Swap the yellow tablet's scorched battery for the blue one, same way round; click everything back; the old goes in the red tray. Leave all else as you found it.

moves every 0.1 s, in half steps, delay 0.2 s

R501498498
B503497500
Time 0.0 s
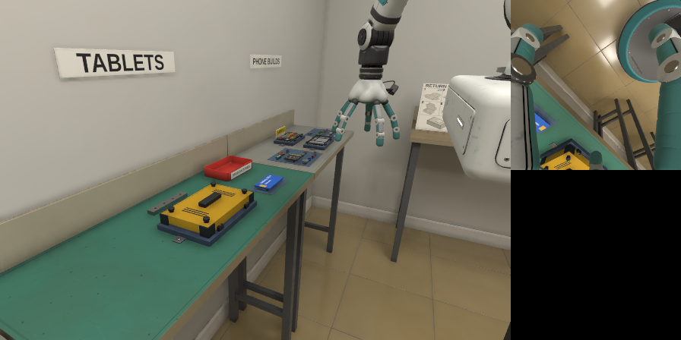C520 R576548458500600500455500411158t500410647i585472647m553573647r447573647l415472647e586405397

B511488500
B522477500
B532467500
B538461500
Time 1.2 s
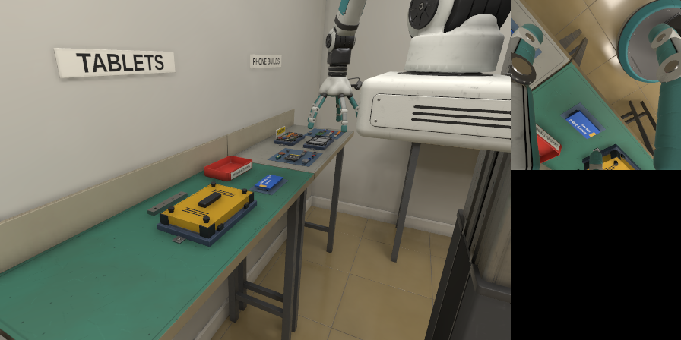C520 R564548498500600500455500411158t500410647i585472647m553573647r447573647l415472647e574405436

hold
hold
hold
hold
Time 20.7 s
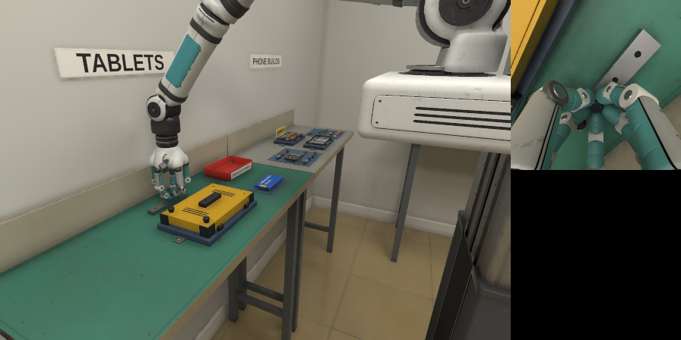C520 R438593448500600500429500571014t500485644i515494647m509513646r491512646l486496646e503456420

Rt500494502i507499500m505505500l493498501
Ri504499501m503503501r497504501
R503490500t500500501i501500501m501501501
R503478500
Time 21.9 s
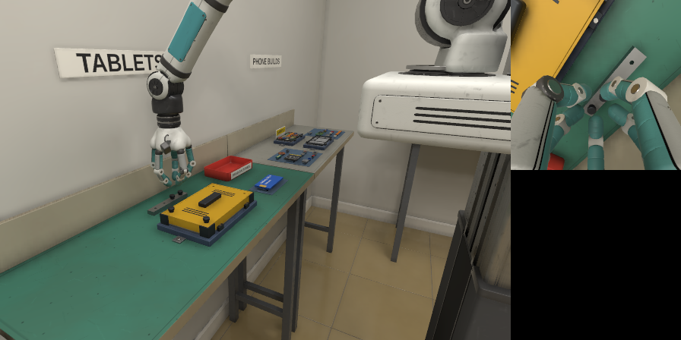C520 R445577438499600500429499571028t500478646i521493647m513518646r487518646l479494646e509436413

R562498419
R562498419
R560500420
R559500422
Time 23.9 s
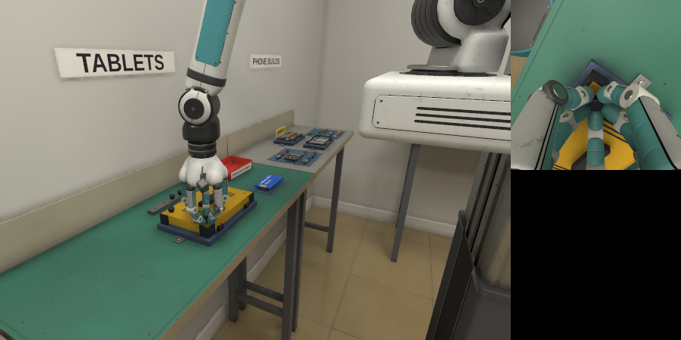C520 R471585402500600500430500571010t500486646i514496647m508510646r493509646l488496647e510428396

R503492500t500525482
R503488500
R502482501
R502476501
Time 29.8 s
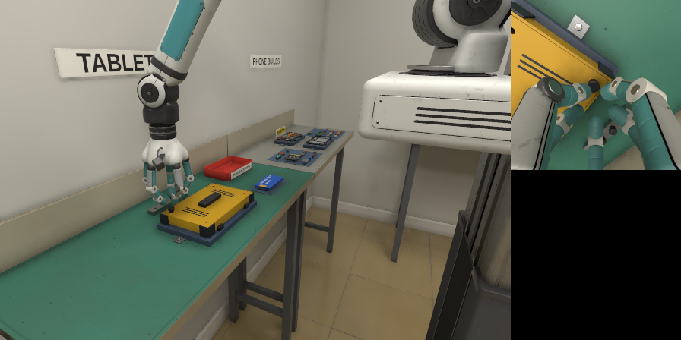C520 R447580414500600501429499571028t500478647i521493647m513518646r487518646l479493647e507435402

R502518501t500506500i494502500m498497500r503496500l505502500
R502510501t500506499m498497500
Rt500506499i494502499m497496500r503496500l505502499
Rt500505500i494502500m497496500r503496500l505502500
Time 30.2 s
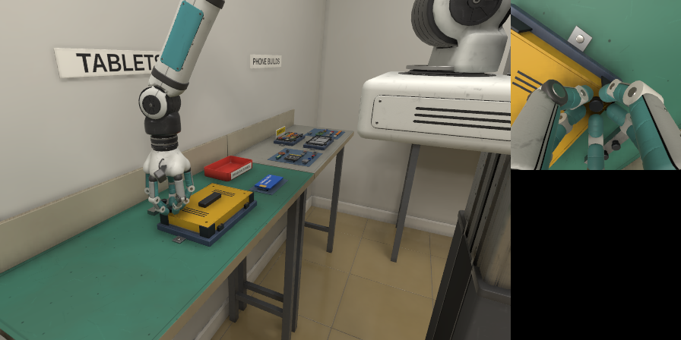C520 R447585413500600500429500571020t500484647i516495647m511515646r489515647l483495647e505438402

Rt500499500i499500499m497496500r503496500l505501500
Rt500498500m497496500r503496500l505501500
Rt500502499i496501498m499499499r501499499l502500499
Rt500513493i481506490m491488490r509487490l515505490
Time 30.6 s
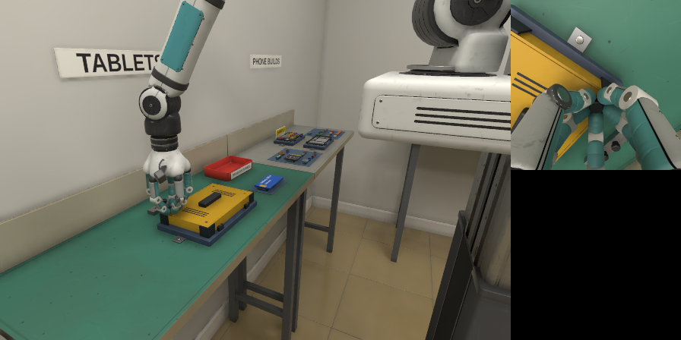C520 R448584414500600500429500571014t500484647i515495647m509512647r492511647l487495647e505438402

Rt500523486i468510477m483477478r517477478l528510477
Rt500528480i462512467m478470469r522470468l536512467
R503496503m479471470
R503492503
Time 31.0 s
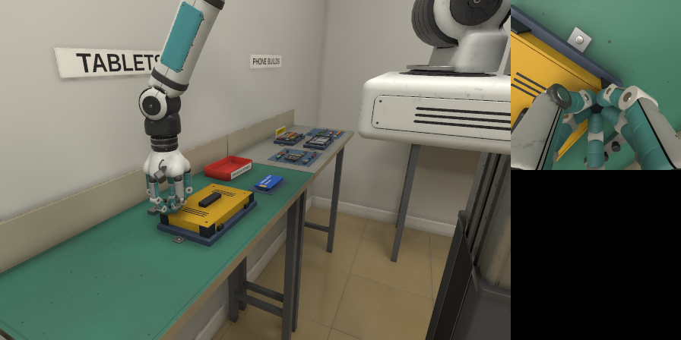C520 R448585413500600500429500571009t500488646i513497646m507511645r493510645l489496646e505438402

R503486503
R502482501r521471470l535511469
R502478501
R502474501
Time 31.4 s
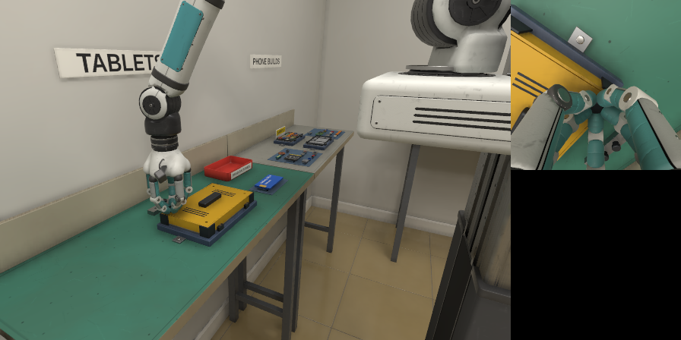C520 R448584413500600500429500571009t500488646i513497646m507511645r493510645l489496646e505437402

R502472504
R500468506
R487466518i462510467m480471471
R468474541
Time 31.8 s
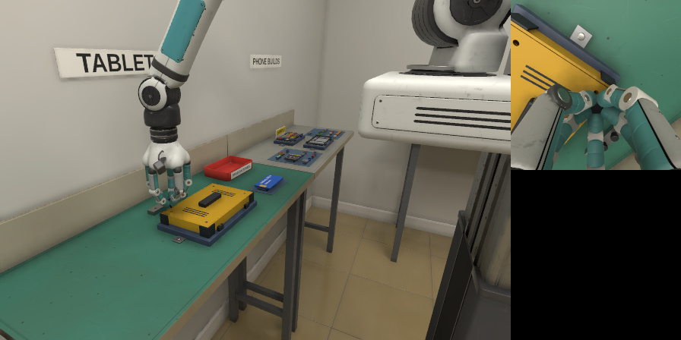C520 R447578414500600500429500571009t500488646i513497646m507511645r493510645l489496646e507433402

R447488562
R436500574
R441518568
R459540551
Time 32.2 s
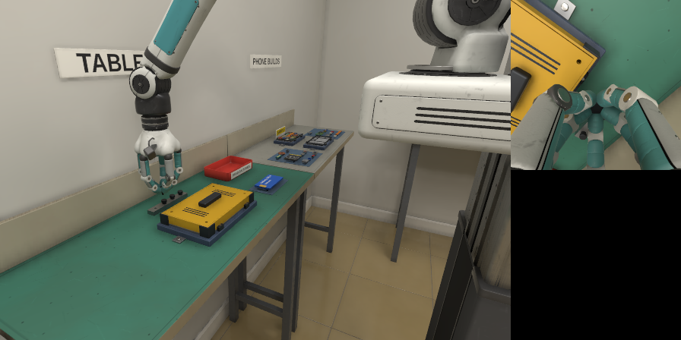C520 R435576428500600500429500571009t500488646i513497646m507511645r492510645l489496646e506439407

R478550529
R492544512i462510466m481471471r522472470l534512469
R500528503
hold
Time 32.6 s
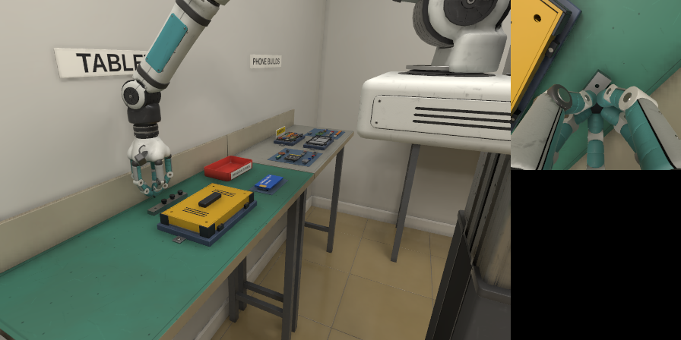C520 R430585433500600500429500571009t500488646i513497646m507511645r493510645l489497646e502451411

hold
hold
R503508500
R503518500
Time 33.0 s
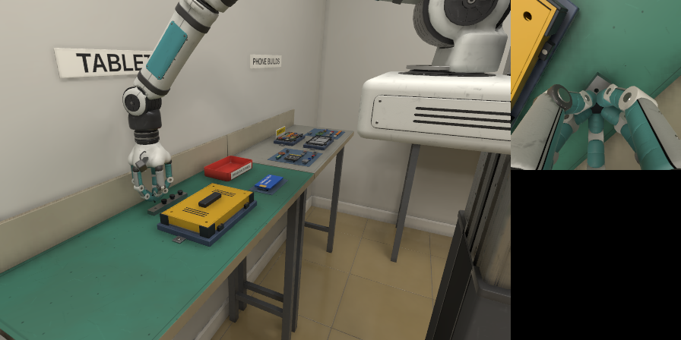C520 R431586433500600500429500571009t500488646i513497646m507511645r493510645l489497645e501452411

R503524500
R502522501
R502516501
R502510501
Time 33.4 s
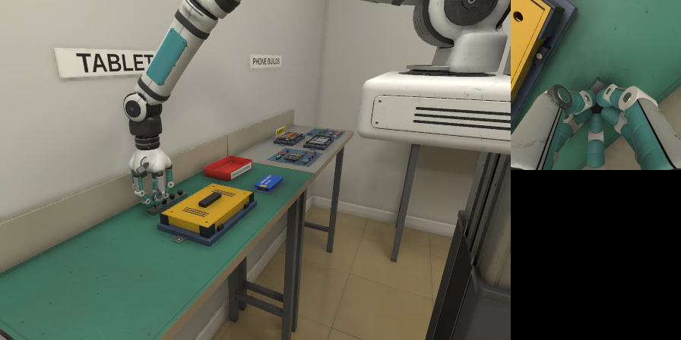C520 R430591433500600500429500571009t500488646i513497646m507511645r493510645l489497645e500456412

Rt499527480i462511465m480471472
hold
hold
Rt500514491i478506485m489484488r512484487l519506487
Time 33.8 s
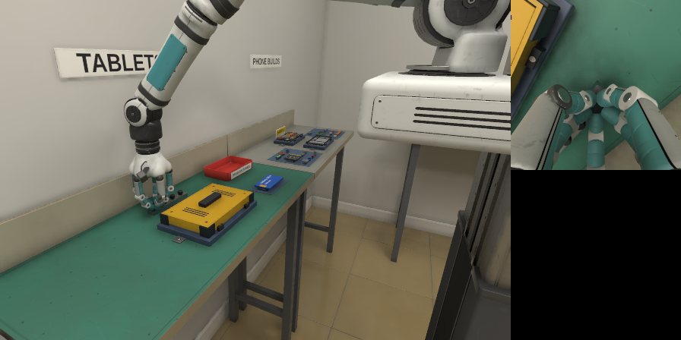C520 R430592433500600500429500571009t500488646i513497646m508511645r493510645l488497646e500457412

R504498501t500499500i499500500m500499500r500499500l501500500
Ri500499500m500500499r500501500l499500500
Ri500500499m500500499
Rt500500499i500500499m500500499r500500499l500500499
Rt500499499i500500499r500500499l500500499
Rt500495499i504498499m502503499r497503499l496499499
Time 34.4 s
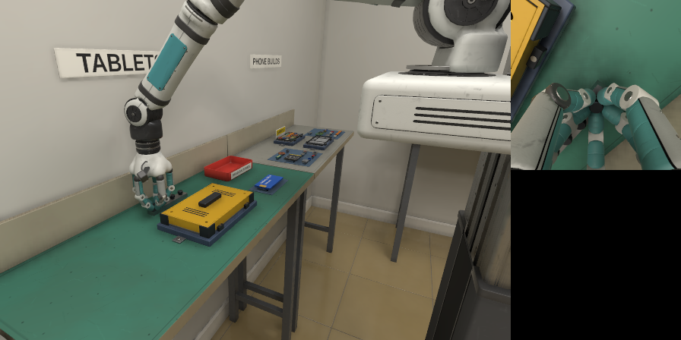C520 R431592433500600500429500571014t500486646i515496647m509513646r492512646l486496646e500457412

Rt500492500i507497500m505506500r495506500l492497500
Rt500494501m505506501
Ri503498500m503503501r498503501l496498501
R503492500i501499500m500500501
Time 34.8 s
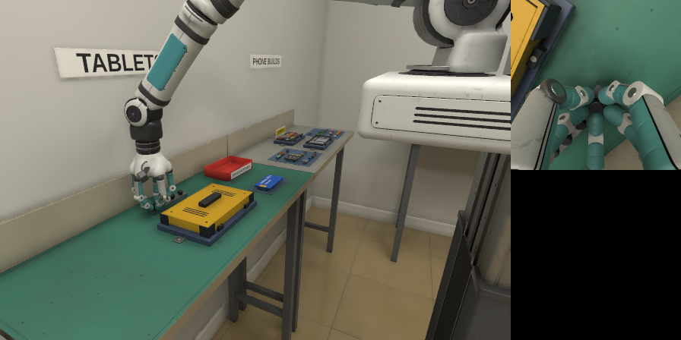C520 R431593433500600500429500571026t500479646i520494646m513517645r488517646l480494646e500457412

R503482500
R503462500
R506438500
R517426499
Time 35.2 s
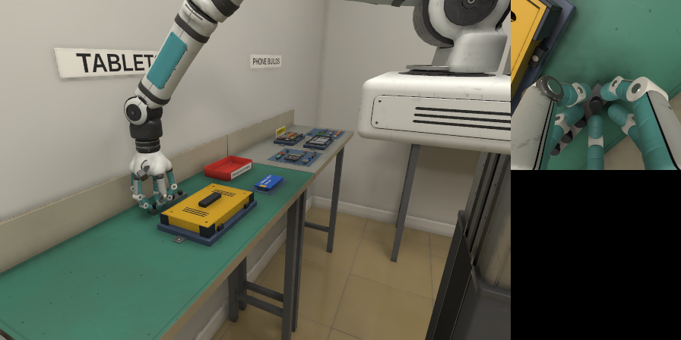C520 R431590433500600500429500571028t500478646i521493646m513518646r487518646l479493646e501454412

R537430497
R555448494
R567468492
R565486492
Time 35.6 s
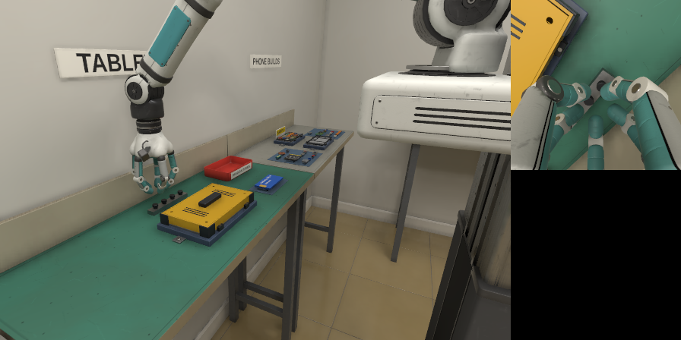C520 R435576432499600500429499571028t500478646i521493646m513517646r487518646l479493646e506439410

R548494493
R527498497
hold
R504498501
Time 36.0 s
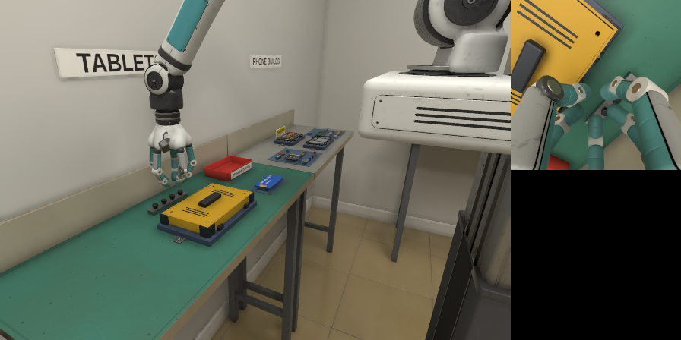C520 R447573430499600500429499571028t500478646i521493646m513517646r487518646l479493646e510433410

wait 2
Rt500497502i505499502m502503502r498503502l495499502
Rt500481506i518494506m512516506r488516506l473491507
Rt500457506i554482504m526536506r474536506l438480501
Rt500445500i573476491m534547500r466547500l423475486
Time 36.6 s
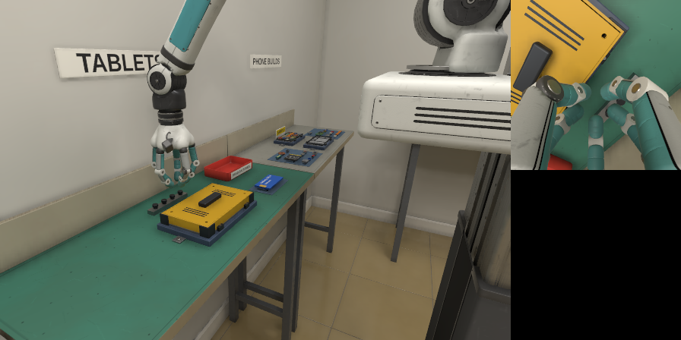C520 R447573430500600500429500571032t500476648i524492647m514519648r486519647l476492648e510432410

Rt500453494i568478479m529540494r471540494
hold
Ri519494487l487496491
Ri508497493l490497491
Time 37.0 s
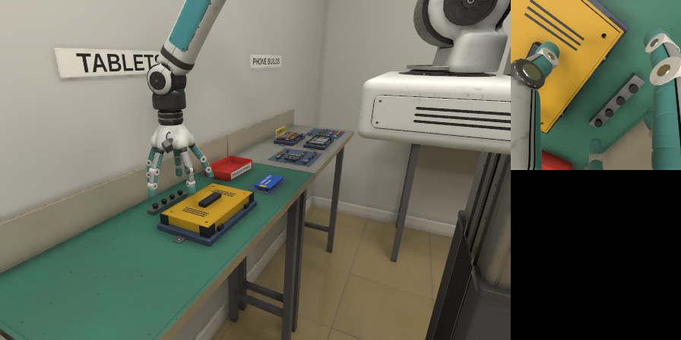C520 R447573430500600500429500571156t500413648i604466637m550569649r450569648l398467638e510432410

Ri505499496l492497493
Ri503499497l495498495
R506498500t500506500m498497500r502497500
R511500499500498500500t500510500m496495500r504494500
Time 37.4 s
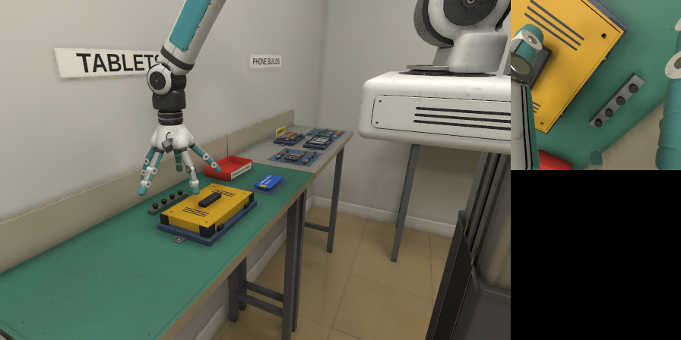C520 R447573430500600500429500571158t500410647i611464631m553573647r447573646l388464630e510432410

R516500500500496500500t500512500m494492500r506492500
R518500500500494500500t500509500m494492500r506492500
R518500500499494502500t500507500m494492500r506492500
R517500499499494502500t500505500m494492500r506492500
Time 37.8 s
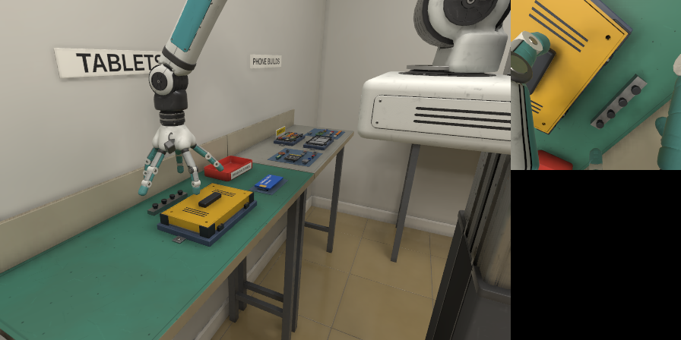C520 R449574430500600500428500569144t500422647i613463629m548565647r452565647l387463629e511431410

R520500498500494500500t500504500m494491500r507491500
R518500500500492500500t500505500m494491500r507491500
R518500500500492500500t500506500m494491500r507491500
R518500500500492500500t500507500m494492500r507491500
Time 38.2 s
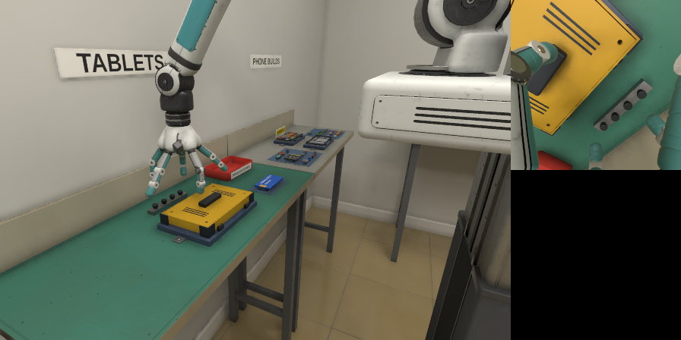C520 R453574430500600500424500565119t500430647i613463629m539554647r461554647l387463629e512430410

R518498500500494500500t500508500m493491500r507491500
R520500498500494500500t500508500m493491500r507490500
R518500497500492500500t500508500m493491500r507490500
R517500499500492500500t500508499m493491497r507490496
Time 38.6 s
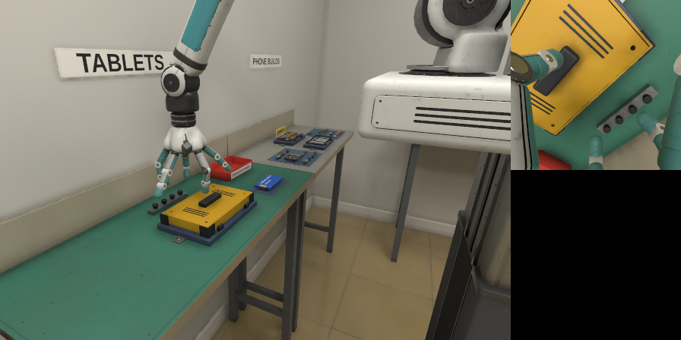C520 R456574429500600500421500562099t500438647i613463629m533545647r468544647l387463629e513428410

R518500500500494500500t500508499m493491493r507491492
R518500500500494500500t500509500m493491490r506491489
R520500498500492500500t500510499m494491489r506492490
R517500499500492500500t500511495m494492492r506492493
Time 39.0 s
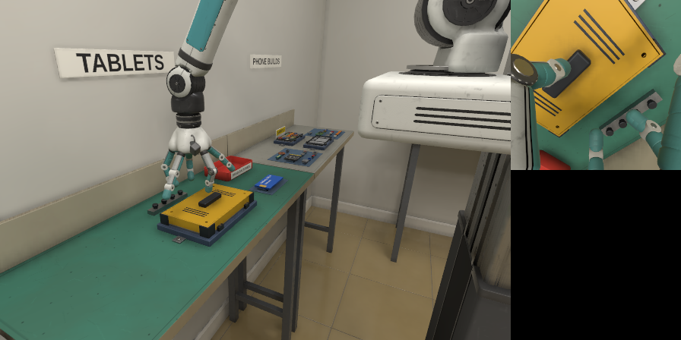C520 R460575429500600500418500557071t500448646i613463629m524533642r478532641l387463629e514427410

R517500499500494500500t500511491r502497497
R520500498500494500500t500511489r501498499
R520500498500492500500t500510491m498497499r502497499
R518500500500492500500t500510495m498497500r502497500
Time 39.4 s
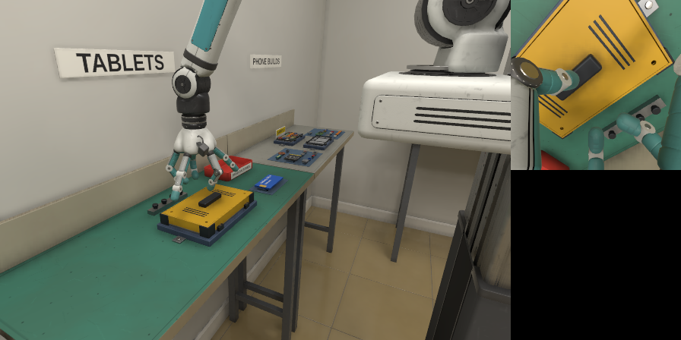C520 R463575428500600500415500553048t500463640i613463629m517524633r483524633l387463629e515426410

R518500500500492500500t500503501i498501502m497496498r503496498l502501502
R517500499500494500500t500495502i500501500m500499500r500499500l499500500
R517500499500494500500t500497499i500500499
R517500499t500503498i501500499
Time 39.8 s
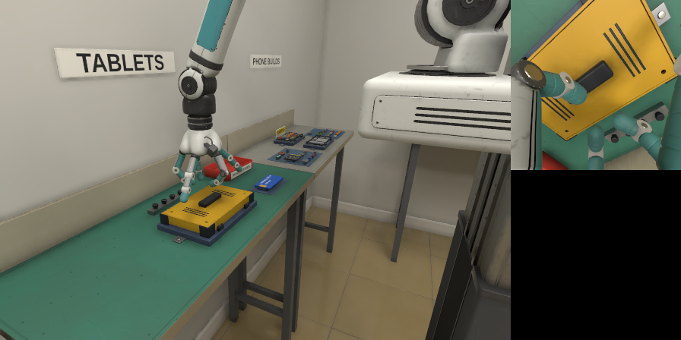C520 R467576428500600500412500547038t500470635i612464630m515521632r485520632l388464629e516425411

R513498500t500507496i500500501m500500499r501500499l501500501
R507498501t500514493i498500502m494492495r506493495l505502504
Rt500501500i499500501m499500500r501500500l501500500
Rt500498502i501499499m501502502r499502502l499500499
